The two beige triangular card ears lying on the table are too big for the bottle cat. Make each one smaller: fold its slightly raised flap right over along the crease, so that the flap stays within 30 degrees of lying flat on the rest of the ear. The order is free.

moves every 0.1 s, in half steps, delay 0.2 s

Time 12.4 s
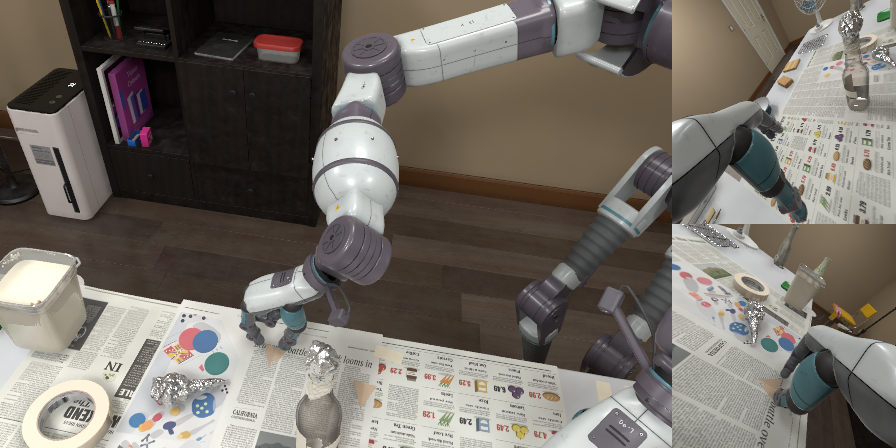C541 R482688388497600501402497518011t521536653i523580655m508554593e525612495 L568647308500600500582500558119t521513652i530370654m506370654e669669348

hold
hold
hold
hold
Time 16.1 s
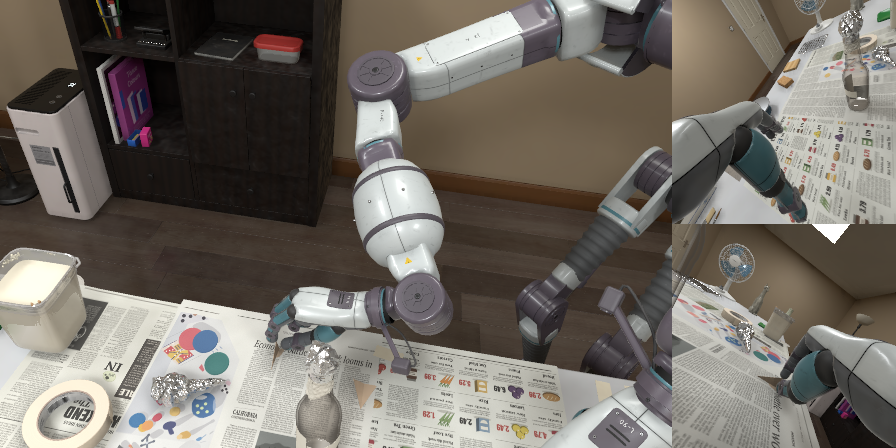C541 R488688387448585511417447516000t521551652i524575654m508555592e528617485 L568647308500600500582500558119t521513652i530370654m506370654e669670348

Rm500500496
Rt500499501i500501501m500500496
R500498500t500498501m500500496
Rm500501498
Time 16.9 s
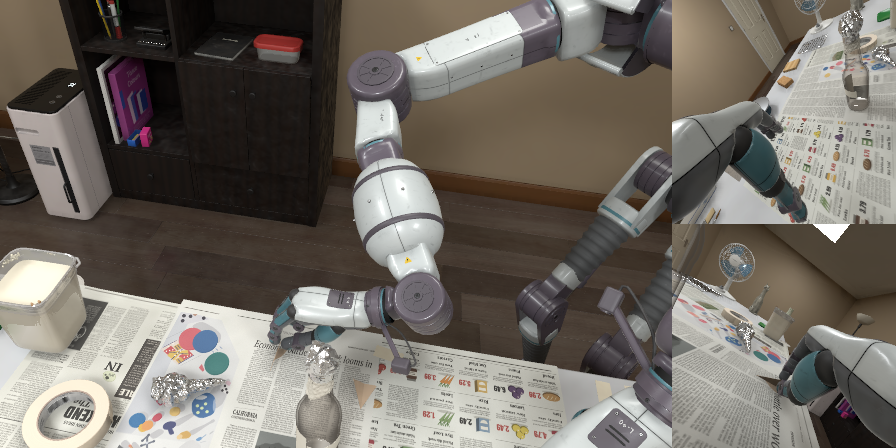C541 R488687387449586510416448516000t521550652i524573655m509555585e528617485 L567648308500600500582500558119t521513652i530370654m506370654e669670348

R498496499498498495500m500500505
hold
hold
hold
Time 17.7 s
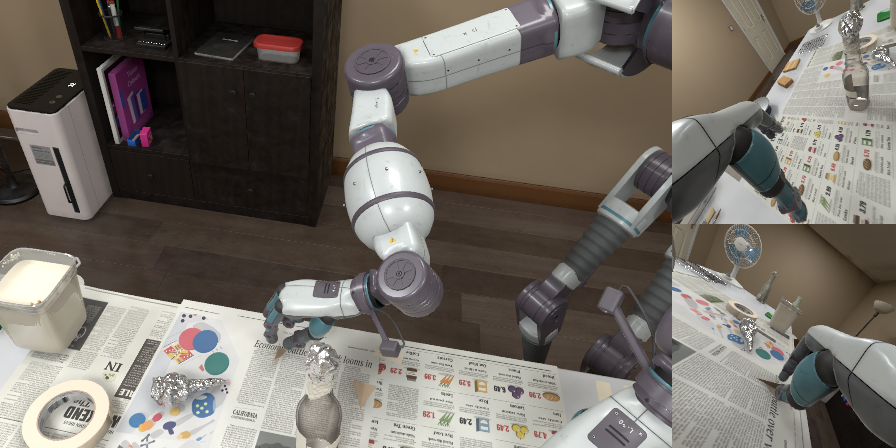C541 R487685387468594507407467517000t521545653i524571656m509554593e526614491 L567648308500600500582500558119t521513652i530370654m506370654e669670348

R490492501492500461500t500502500i501497499
R490494501492500466500t500503499i501494499m500500499e495486518
R495498502496500479500m500500496
R499502502t500503499
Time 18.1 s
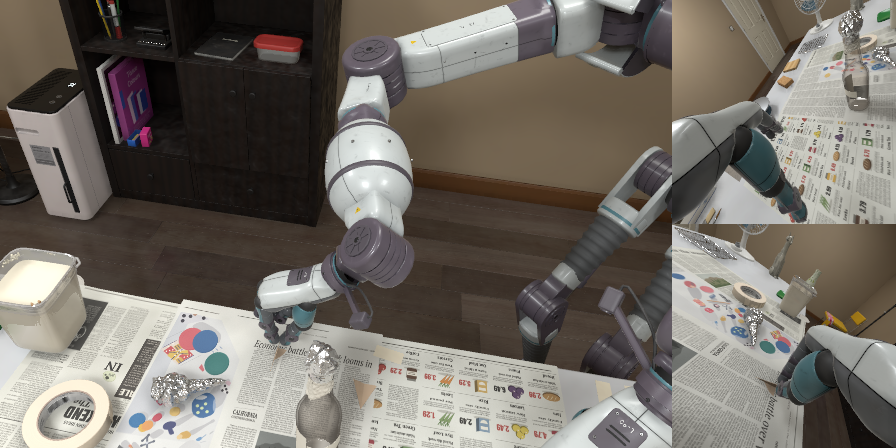C541 R486684387496600501402495519000t521549654i525566655m509554593e525612495 L568648308500600500582500558119t521513652i530370654m506370654e669670348

R502508501m500500496
R500510500m500500496
R503512499t500504499i500496499
R508514498t501504499m500500496
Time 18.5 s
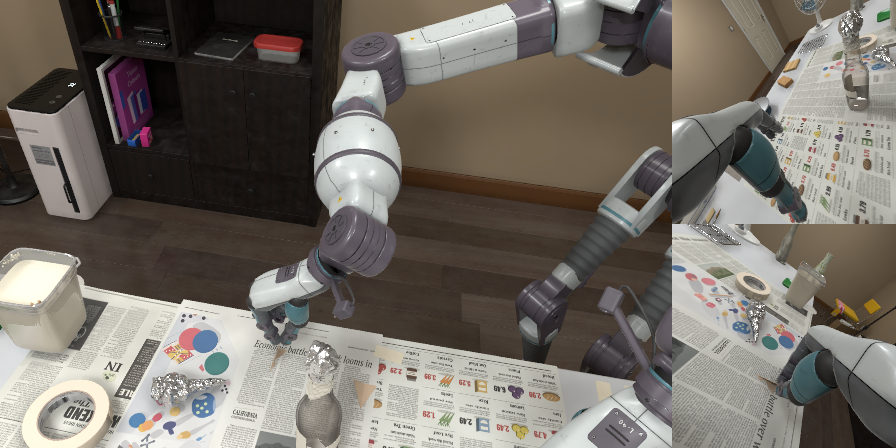C541 R486685387502600500402501519000t521550653i525563654m509554588e525612496 L568648308500600500582500558119t521513652i530370654m506370654e669670348

R510514499t501504499i501496499m500500496
R510510499i501496499
R507506499i501497499m500501500
R503504499t502504499i500497499m500500502
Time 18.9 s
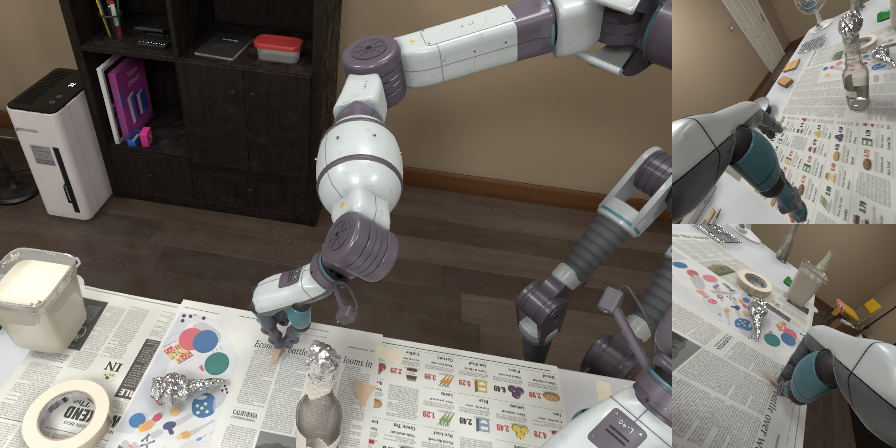C541 R487687387501600500402501519000t520550653i525563655m509554584e526614495 L567648308500600500582500558119t521513652i530370654m506370654e669670348

R500500500i500498499m500500504
R500496500t502503500i499500500m500499505
R498490499m500500505
R498484499i500501500m500500504
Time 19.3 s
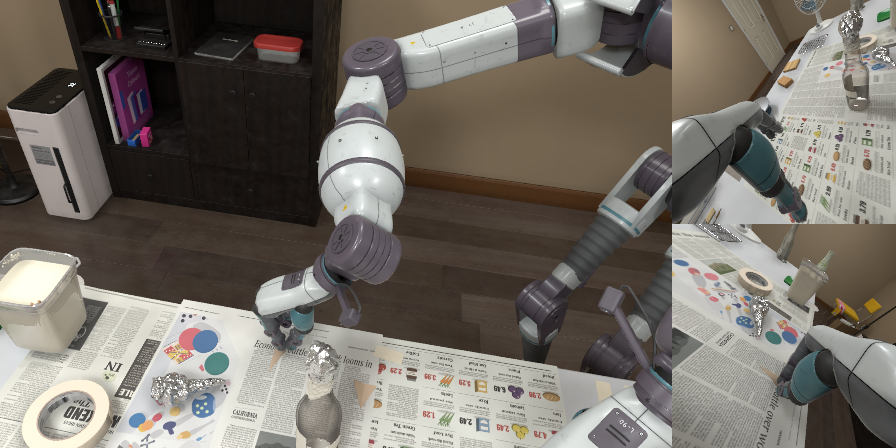C541 R488688387501600500402501519000t520548653i525563655m509554586e526614495 L567648308500600500582500558119t521513652i530370654m506370654e669670348

Rt502504499i500498500m500500503
Rt502502500i500499500m500500502
Rt502503499m500500502
R500500500t502505499i501496499m500500501
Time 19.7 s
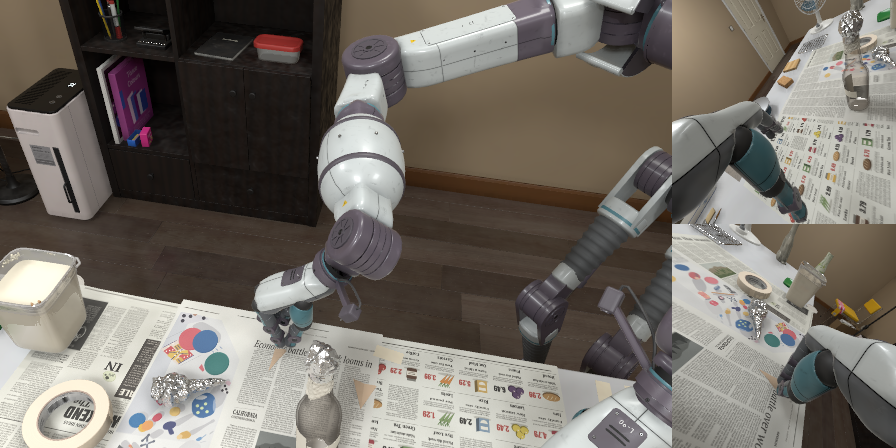C541 R488685387501600500402501519000t520549654i525565655m509554591e526613495 L568647308500600500582500558119t521513652i530370654m506370654e669670348

Ri501496499m500500499
Rm500500498
Rt501502499i500499499m500500499
Rt501501500m500500501
Rt501501499i500500499
Rm500500502
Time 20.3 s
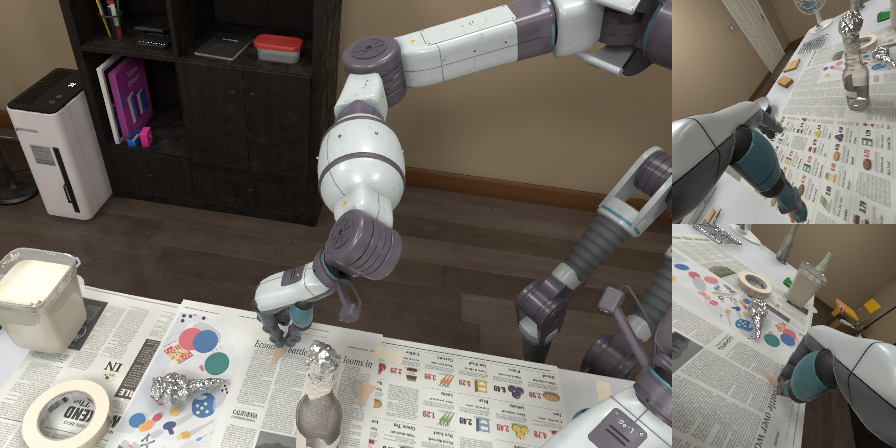C541 R488685387501600500402501519000t520549654i525565655m509554590e526613495 L568648308500600500582500558119t521513652i530370654m506370654e669670348

Ri500502501
hold
hold
Rt501505499i500499500m500500499
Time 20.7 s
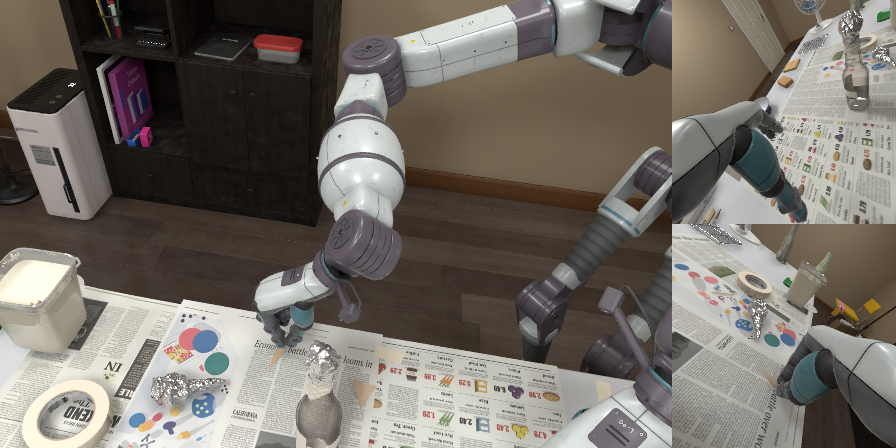C541 R488685387501600500402501519000t520548653i526565655m509554592e526613495 L568648308500600500582500558119t521513652i530370654m506370654e669670348

Ri500498499m500500498
Rm500500497
Rt502504499i501497499m500500497
R503496499m500500497
R516482495t501498499i500502500m500500499
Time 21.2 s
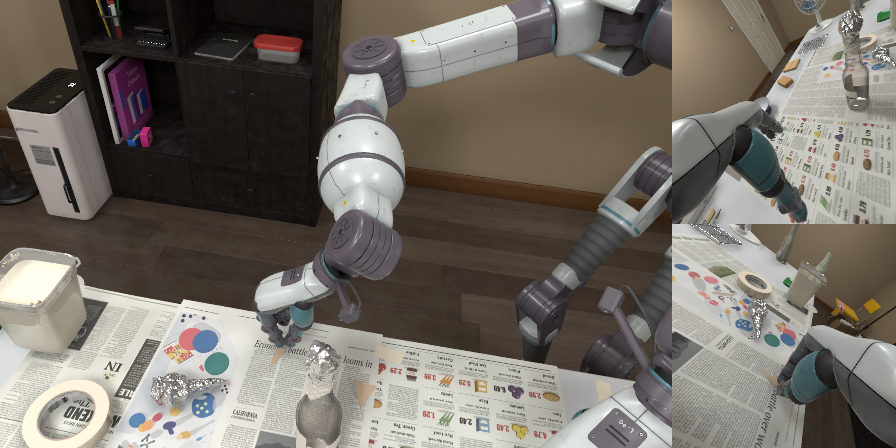C541 R488685387501600500402501519000t520550653i525566655m509554590e526613495 L568648308500600500582500558119t521513652i530370654m506370654e669670348

R533468486t501490500i499510500m500500503
R554464478t501485500i498516500m500500505e497488485
R571468471501498503500i498513500e499490474
R579478467e503500467
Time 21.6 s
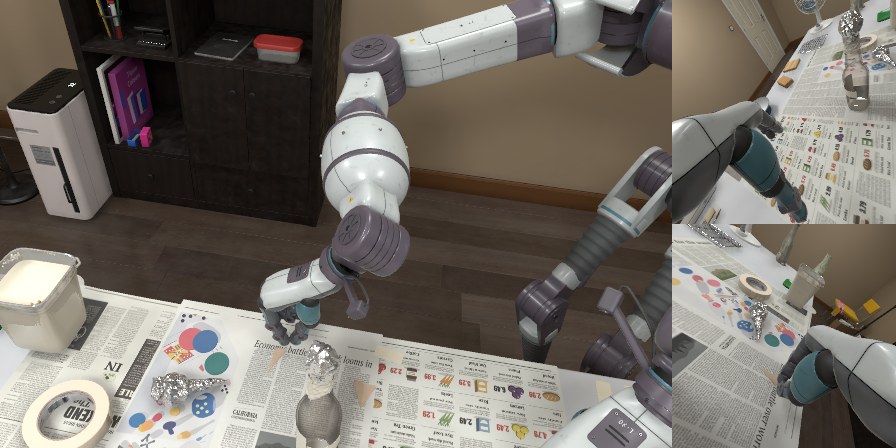C541 R493681385501600500402501519000t521545653i525571655m509554590e525612494 L567648308500600500582500558119t521513652i530370654m506370654e669670348

R582488464501500503500e507508456
R584494465501500503500e510512455
R581494467501498503500i499500500e510512455
R562496475e508508461
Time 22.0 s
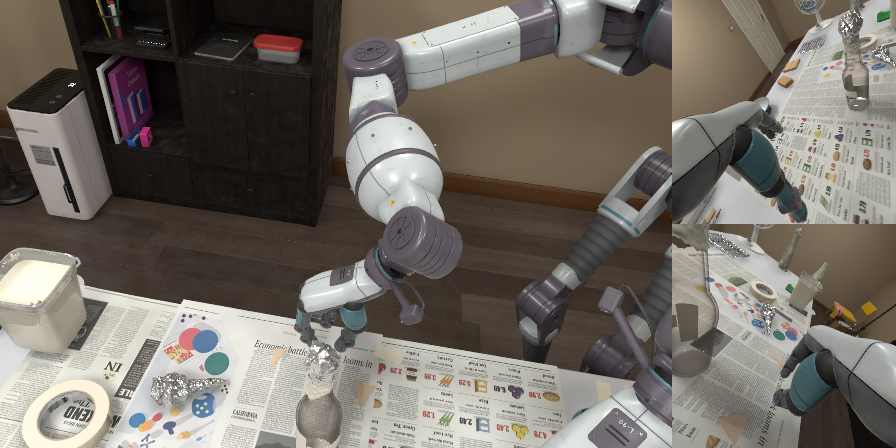C541 R508677379499600500402499518012t521535653i524581655m509554593e526612488 L568648308500600500582500558119t521513652i530370654m506370654e669670348

R539498483502500501500
R516506493t500501500
R501512503
R495508504
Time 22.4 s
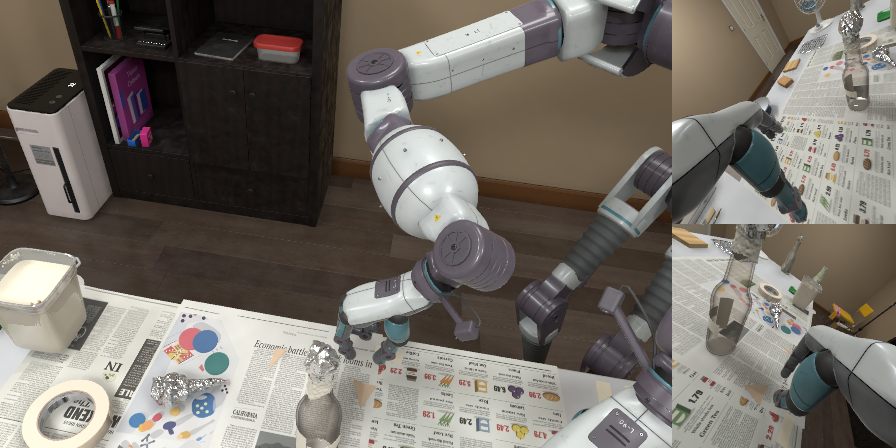C541 R522676373497600500402497517012t521535653i523581655m509554593e528615480 L568647308500600500582500558119t521513652i530370654m506370654e669670348

hold
hold
R500502500
R498510496
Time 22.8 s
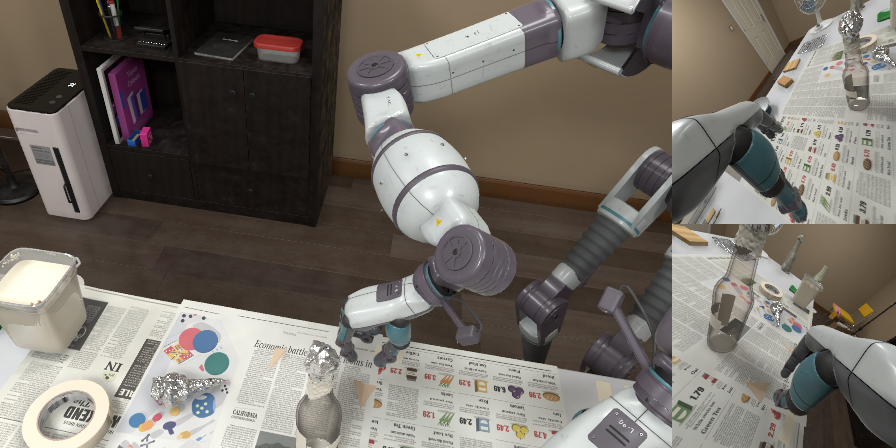C541 R522677373497600500402497517012t521536653i523581655m509554593e528615481 L568648308500600500582500558119t521513652i530370654m506370654e669670348

R498520492
R498532487
R497538485
R496532491
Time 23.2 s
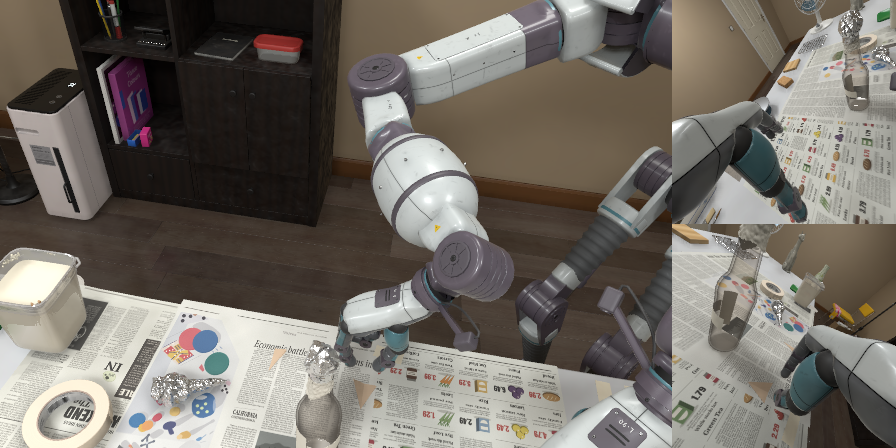C541 R521680372497600501402497518012t521536653i523581655m509554593e529616480 L567648308500600500582500558119t521513652i530370654m506370654e669670348

R497518498
R497508501
Re498494499
hold
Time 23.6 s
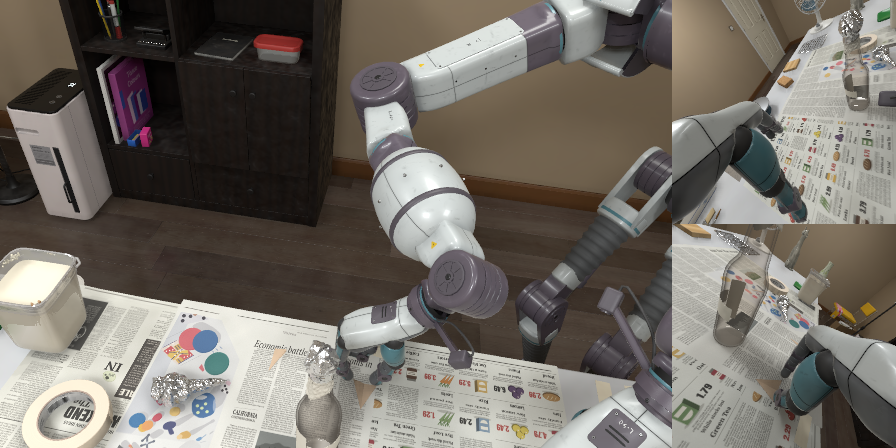C541 R521686371497600501402497517012t521536653i523581655m509554593e530620478 L567647308500600500582500558119t521513652i530370654m506370654e669670348

hold
hold
R499502502
R496506502
R496508502
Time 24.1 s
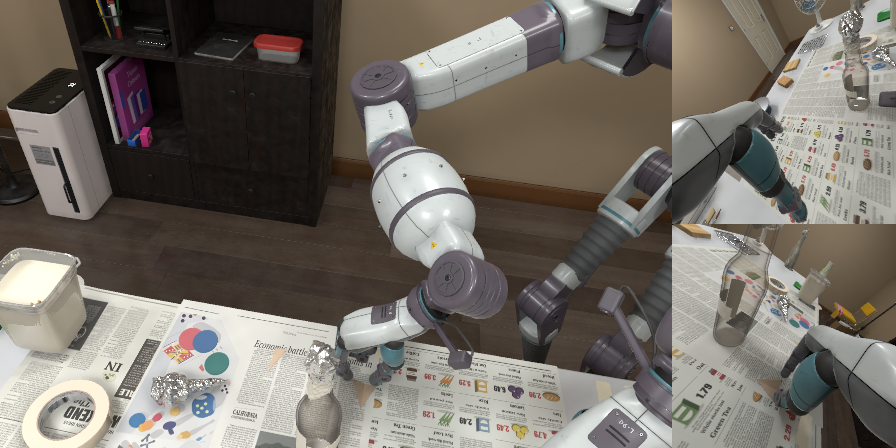C541 R521686371497600500402497518012t521536653i523581655m509554593e530619478 L568648308500600500582500558119t521513652i530370654m506370654e669670348

R496506502
R499506502
R499508502
R499508502
